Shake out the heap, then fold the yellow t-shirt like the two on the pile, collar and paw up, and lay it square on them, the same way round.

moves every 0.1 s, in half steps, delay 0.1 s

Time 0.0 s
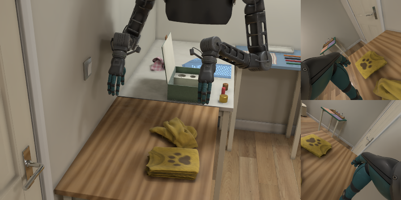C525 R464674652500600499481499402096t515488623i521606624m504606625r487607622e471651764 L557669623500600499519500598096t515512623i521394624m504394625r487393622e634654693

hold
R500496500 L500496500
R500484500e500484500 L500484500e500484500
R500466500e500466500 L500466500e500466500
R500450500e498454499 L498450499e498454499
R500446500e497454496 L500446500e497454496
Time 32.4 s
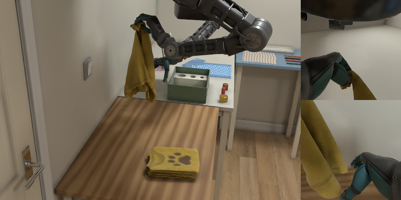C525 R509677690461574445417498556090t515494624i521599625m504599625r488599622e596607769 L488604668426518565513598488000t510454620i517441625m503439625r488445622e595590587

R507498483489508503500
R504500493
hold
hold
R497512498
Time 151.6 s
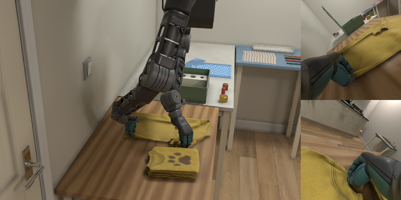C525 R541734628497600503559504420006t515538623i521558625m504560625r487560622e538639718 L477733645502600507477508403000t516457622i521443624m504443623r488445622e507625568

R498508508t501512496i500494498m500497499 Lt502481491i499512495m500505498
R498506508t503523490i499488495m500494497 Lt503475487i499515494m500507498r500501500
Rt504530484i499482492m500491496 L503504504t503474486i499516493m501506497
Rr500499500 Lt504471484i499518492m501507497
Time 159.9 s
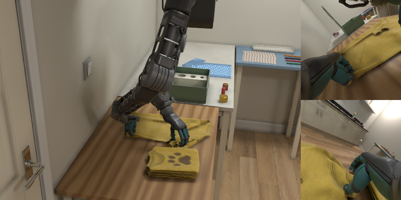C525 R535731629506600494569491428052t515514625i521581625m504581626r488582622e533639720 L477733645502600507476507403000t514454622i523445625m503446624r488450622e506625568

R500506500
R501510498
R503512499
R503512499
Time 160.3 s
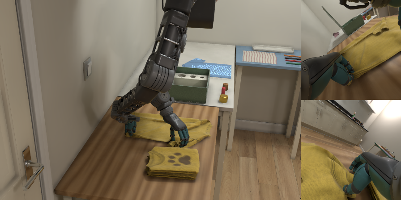C525 R535732629506600494569491428053t515513624i521581625m504581626r488582622e533639719 L477733645502600507476507403000t514454622i523445625m503446624r488450622e506625568

R500508500
R500506500
R500500500 L500500500
hold
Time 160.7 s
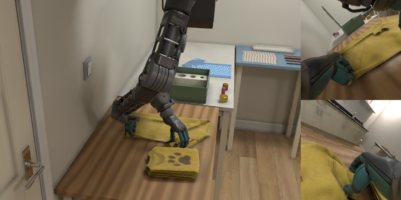C525 R535733629506600494569491428053t515513624i521581625m504581626r488582622e533639717 L477733645502600507476507403000t514454622i523445625m503446624r488450622e506625568

hold
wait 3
Rt500501500m500499499r500496500
R500502500t500506500i500497500m500498499r500493500
R500504500t500502500m500498500r500498500
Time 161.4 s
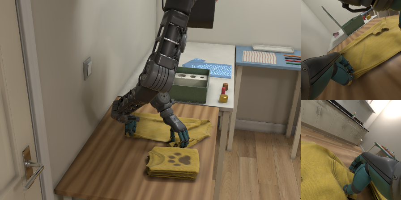C525 R535733629506600494569491428052t515513624i521581625m504580625r488580622e533639718 L477733645502600507476507403000t514454622i523445625m503446624r488450622e506625568

Rt500506500i500497500m500498500r500496500
R502504501t500499500i500499500m500499500r500502500
hold
hold
hold
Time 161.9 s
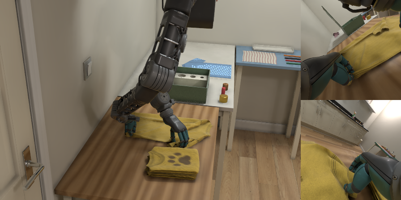C525 R535733629506600494569492428047t515516624i521578625m504578625r488578622e533638717 L477733645502600507476507403000t514454622i523445625m503446624r488450622e506625568

Rt500502500i500498500m500497500r500498500
R501504503498504499500t500506500i500497500m500499500r500494500
R501506503498510499500t500502500i500498500m500498500r500498500
R501506503497514498500t500509499i500495500m500498500r500495500
R502506501497514496500t502523495i500487498m500493499r500496500
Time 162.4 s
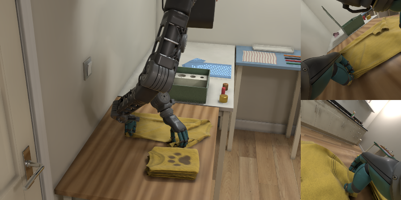C525 R535733629506600493565491425043t514518624i521575625m504576625r488575622e534639719 L477733645502600507476507403000t514454622i523445625m503446624r488450622e506625568

R503504504497514496500t504537488i499479495m500489497
R502504501497516498500t504535487i499480494m500487497r500495500
R502502501497512498500t503522491i500486495m500489497r500494500
R501504498t501509498i500491498m500493500r500493500
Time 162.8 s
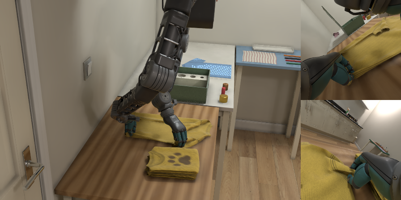C525 R535734629506599491557489419002t516546617i520561622m504564622r488569622e536640721 L477733645502600507476507403000t514454622i523445625m503446624r488450622e506625568

Rt500502500i500493499m500497501r500493500
R501506498t499497502i500495500m500499501r500494500
R501506498t499495503i500496500m500499501r500495500
R500508500t499494503i500498500r500496500
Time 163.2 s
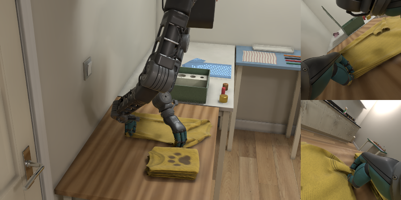C525 R535735629507599490556488418002t516543620i521560624m504561623r488561622e537640721 L477733645502600507476507403000t514454622i523445625m503446624r488450622e506625568

R499508502t499494503i500500501m500500501
Rr500498500
R498506503t499492503i500501501m500501501r500500499
Rt498489503i500504501m500503501r500504500
Rt498487503i500506501m500505501r500508500
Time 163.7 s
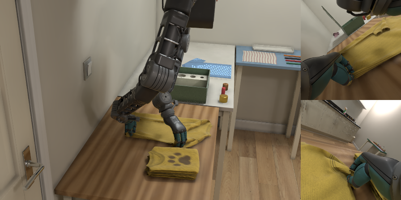C525 R535734628507599490556487418005t517541621i521560625m504561625r488559621e537640721 L477733645502600507476507403000t514454622i523445625m503446624r488450622e506625568

Rt498486503i500506500
Rt498485503i500505500m500504500r500505500
R499506506t498483503m500501500
Rt498482503i500501500
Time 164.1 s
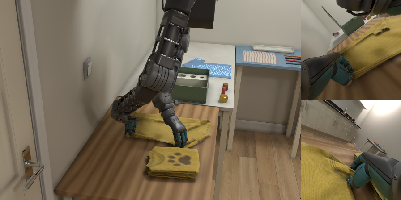C525 R535734628507599490556487418016t516536622i521566625m504566625r488567622e537640721 L477733645502600507476507403000t514454622i523445625m503446624r488450622e506625568

Rt499488503i500497500m500498500r500498500
Rt500501501i500497499r500495500
Rt501512497i500492497m500496498
R498508508t502522493i500488496m500494498
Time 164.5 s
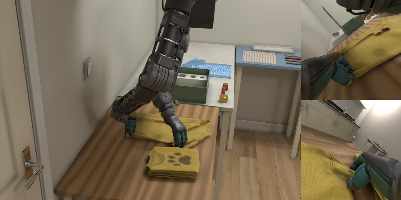C525 R535734628507599490556488418015t515534623i521564625m504565625r488564622e537640721 L477733645502600507476507403000t514454622i523445625m503446624r488450622e506625568

R501506503t503520492i500488496m500494497r500498500
Rt503521490i499487496m500493498r500498500
Rt503518491i499488496r500497500
R500504500t502515493i499489497
Rt502513495i500490497r500497500
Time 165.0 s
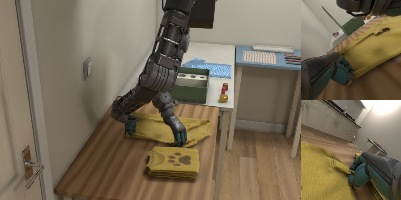C525 R535735629507599490556488418000t516544620i521559624m504560624r488560622e537640721 L477733645502600507476507403000t514454622i523445625m503446624r488450622e506625568

R500504500t501508497i500493498m500497499
Rt501507498m500497500r500498500
R500506500t501509497i499492498
Rt501511496i499491498m500496499
Rt503522489i499484494m500492497r500499500
R501506503t504526485i499482492m501491496r500498500
Rt504527485i499481492m501490496
R499504502t504528485
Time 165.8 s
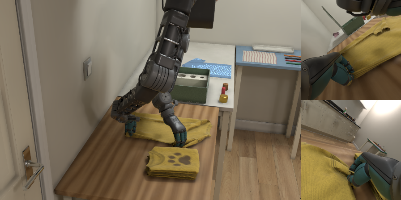C525 R535735629507599490556488418000t515544621i520558624m504558624r487556622e537640721 L477733645502600507476507403000t514454622i523445625m503446624r488450622e506625568

hold
R499506502t505528484i501479491m500490496r500499500
hold
Rt505528484
Rr500499499
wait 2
R498498503504504505500 L501494503497498501500
R500488504507512508500 L502488505495498502500
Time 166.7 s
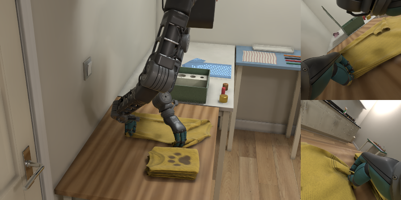C525 R535734629507599490556488418000t514545621i518559625m503558624r487554621e537640721 L477733645502600507477507403000t514454622i523445625m503446624r488450622e506625567

R503476506510520510500 L502480508489498503500
R504466509514524512500 L501478510485496503500
R503466511515528515500 L502476513485496503500
R503470511515530515500 L503478515485496503500
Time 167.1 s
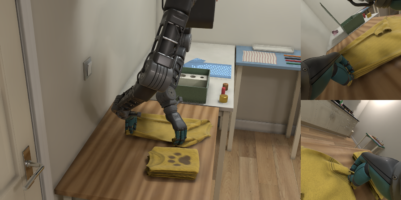C525 R535730630500600496547497412000t514545621i518559625m503558625r487554621e540641727 L477729646500600500478500402000t514454622i523445625m503446624r488450622e505623566

R506474515512532511500 L504482518485498503500
R503476515510532510500m501489496 L501484519485498503500e489502508
R502480522510532510500 L502484522487500502500
R503480520510532510500t506529484m501489495r500499500 L504484523487500502500
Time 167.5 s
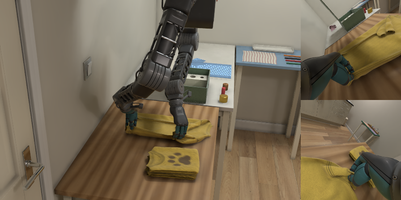C525 R536725633491599506527508404000t514545621i518559625m503558625r487554621e551641732 L478725649498599489480489403000t514454622i523445625m503446624r488450622e503623566

R506482522510532510500i501478491 L505488523486500501500
R505484523510534510500 L504490525485500503500
R504490525513534510500t505529483 L504492525486500504500
R505494523511532509500t504529483i492483492m502489495r500499500 L504494525486500504500
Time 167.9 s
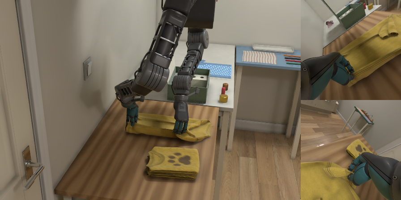C525 R537720638487598516501517401000t515546621i528553624m503557625r487553621e567639734 L479722654496598479481478404000t514454622i523445625m503446624r488450622e502626571

R504496523502532508500t505528484i491486494m502488495r500498500 L504498523485500503500
R504500525494532506500 L504500525486500504500
R505502528490532506500i493484492 L505504528486500504500
R506502526488532505500i499480490m501484492 L504506525486502504500
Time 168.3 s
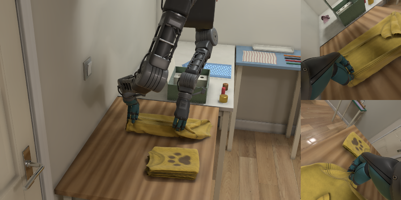C525 R537720643486597520481518403000t511549620i521555625m504560627r487552621e574637735 L479722658494595471482470406000t514454622i523445625m503446624r488450622e502628575

R504502525488532505500t510527484r500499500 L504506525487502502500
R504504525486532504500 L504506525487500502500
R504504525486532504500 L504506525485500503500
R506504526488532505500 L504508525485500503500
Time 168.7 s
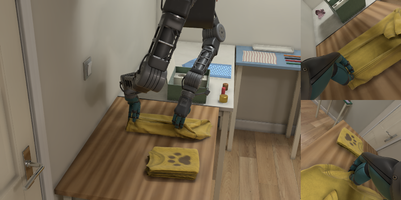C525 R539720648488598514457507410000t510549620i521554625m504561627r487552622e586631738 L480723663492592461482460410000t514454622i523445625m503446624r488450622e501632585

R504506525487532507500 L505508523487500502500
R505508523486532508500 L504508521489500503500
R507510524485530510500e542470487 L503510520489500503500
R509512525486528513500e525480496 L503512520489500503500
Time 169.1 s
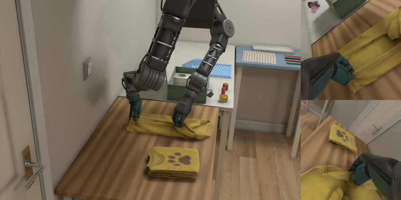C525 R539721653486599507438497422000t510549620i521554625m504561627r487552622e596625736 L481725668490588453483452414000t514454621i523445625m503446624r488450622e500634593

R505516523486528513500e505494507 L504512518487500502500
R505516519486528513500 L504512518489500503500t506471483
R504514514487524511500 L504510514492500502500
R503510511491518509500 L501508510495500502500
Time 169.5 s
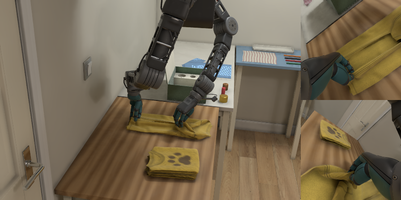C525 R541724657478598501425484436000t510549620i521554625m504561627r487552622e595625738 L482727671489583446484445418000t514454621i523445625m503445624r488450622e500636600

R500504504493510505500
R499500502
L500500500
hold
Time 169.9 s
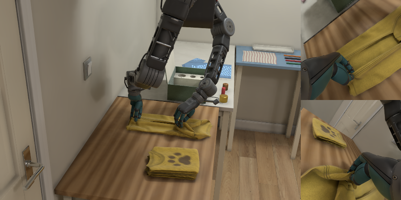C525 R541725658475597499422479441000t510549620i521554624m504561627r487552622e594626740 L482728672489582444484443419000t514454621i523445625m503445624r488450622e500636601

hold
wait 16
R502500505499504502500 L500500504497500501500
R502500513497506505500 L501502510496500500500
R506500522496510507500 L501502519493500501500
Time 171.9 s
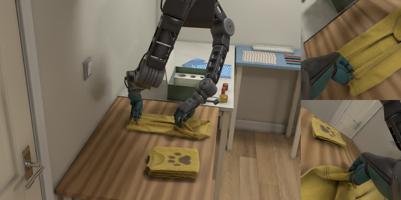C525 R541725659474597498421478443000t510549620i521554624m504561627r487552622e593626741 L482728673489581443484442420000t514454622i523445625m503445624r488450622e500636603

R506502526494512510500 L504504523493502501500
R506504526494512515500 L504506523492502502500
R507510524495510518500 L504510521492500502500
R505510519496508516500 L504508518492500502500
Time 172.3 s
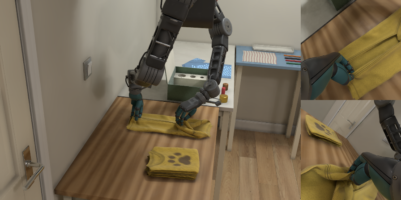C525 R542726664465594497419468450000t510549620i521554624m504561627r487552622e590628744 L483729677488578439484437424000t514453621i523445625m503445624r488450622e500637610

R504510514496506511500 L502506513495500502500
R501506507
hold
hold
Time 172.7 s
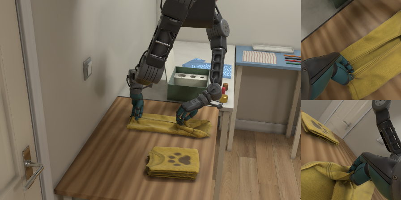C525 R542727666460592496420463453000t510549620i521554624m504561627r487552622e588629744 L483730679487576437485436425000t514453621i523445625m503445624r488450622e500637614

L500502500
hold
hold
R500498500
hold
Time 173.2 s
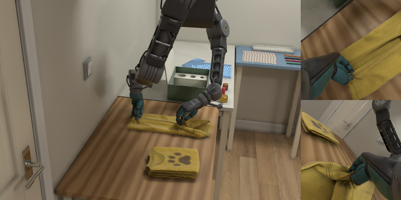C525 R542727666460592497420463453000t510549620i521554624m504561627r487552622e589629744 L483730679487576437485436425000t514453621i523445625m503445624r488450622e500637614

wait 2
R503500502
R506500501
R512500500
R514500499
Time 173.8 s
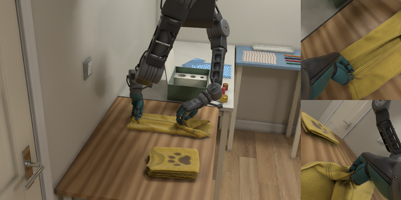C525 R543727666460592497420463453000t510549620i521554624m504561627r487552622e589629744 L483730679487577437485436425000t514453621i523445625m503445624r488450622e500637614

R513500501
R509500500
R504500500
hold
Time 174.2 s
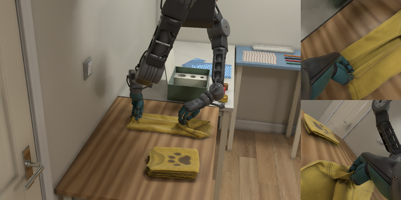C525 R545727666460592497420463453000t510549620i521554624m504561627r487552622e589629744 L483730679487576437485436425000t514453621i523445625m503445624r488450622e500637614

hold
hold
Rt509523487i499484492m500485492r500501500 Lt505474486i497518492m501509496r500498500
Rt507507496i499494496m500492495r500505500 Lt503490495i497507496m501501498r500493500
Rt505488503i499507500m500500497r500511500 Lt501510501i498495499m501493500r500492500
